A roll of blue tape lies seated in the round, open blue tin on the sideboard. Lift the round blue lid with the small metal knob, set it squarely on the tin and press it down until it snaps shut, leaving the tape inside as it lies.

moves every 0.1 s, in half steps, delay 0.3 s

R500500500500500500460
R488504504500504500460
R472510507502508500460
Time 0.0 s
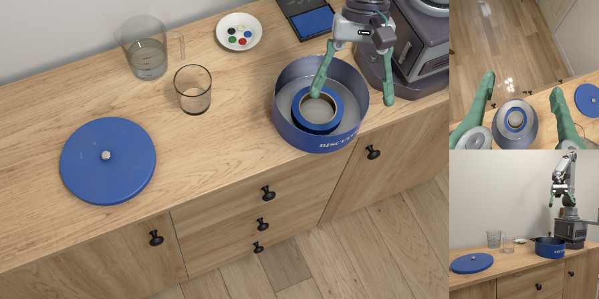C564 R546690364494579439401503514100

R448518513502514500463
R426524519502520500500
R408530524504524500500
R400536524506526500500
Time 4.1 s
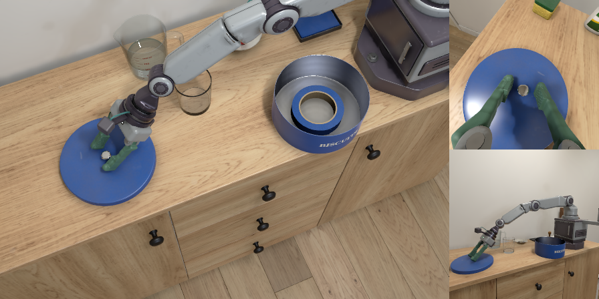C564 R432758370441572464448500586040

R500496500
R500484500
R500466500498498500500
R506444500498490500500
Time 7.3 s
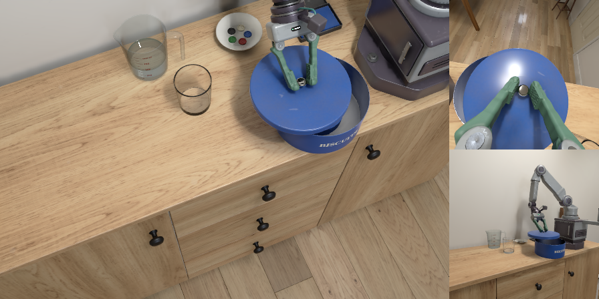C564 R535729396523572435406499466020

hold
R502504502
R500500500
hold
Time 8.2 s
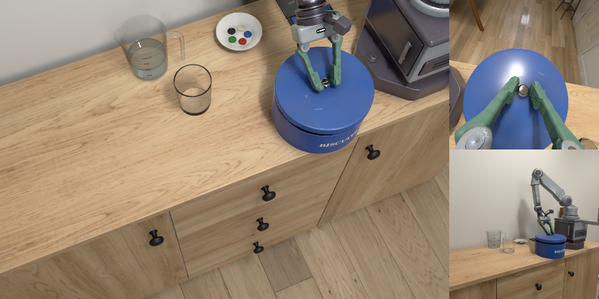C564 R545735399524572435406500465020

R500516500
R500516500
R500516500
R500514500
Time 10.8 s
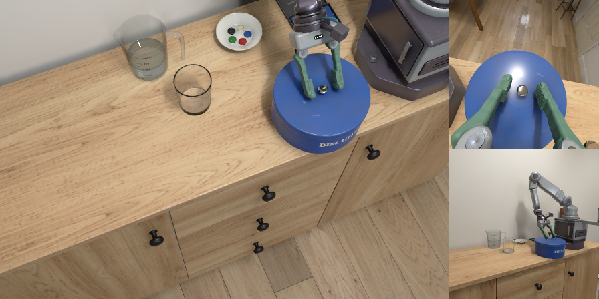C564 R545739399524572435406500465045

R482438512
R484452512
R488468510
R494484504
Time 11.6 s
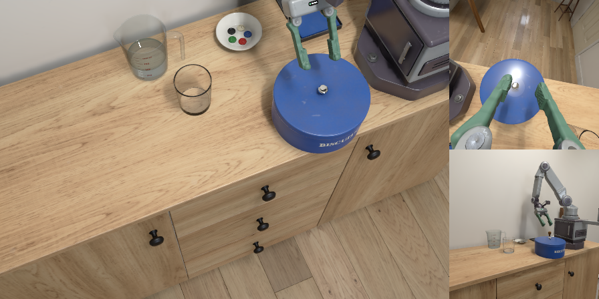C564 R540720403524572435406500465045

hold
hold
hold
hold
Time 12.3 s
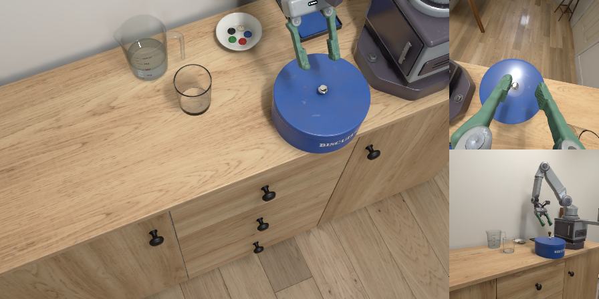C564 R540720403524572435406500465045

done
